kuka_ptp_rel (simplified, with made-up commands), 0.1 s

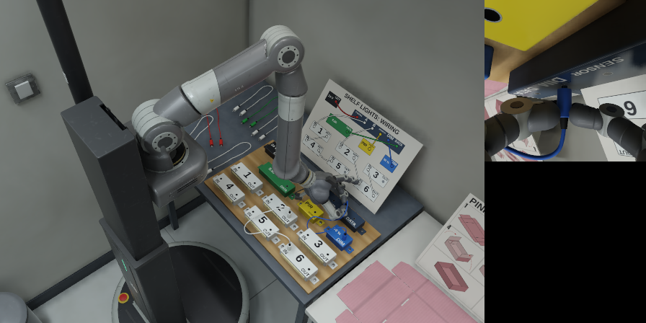R joints 16 61 -14 123 31 -58 -55, 519 -352 885, 50 -59 -64, 78 63 3, 7, tips 0 -17 157, 30 99 175, 0 13 160, -30 94 176. Torso joints 908. Base. Camera -326 -817 2187, 41 50 -76, 77 -64 0

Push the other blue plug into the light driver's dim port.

PTP_REL {A1 0.02, A2 0.21, A3 0.02, A4 -0.13, A5 0.05, A6 -0.10, A7 0.07}
GRIP(0.0)
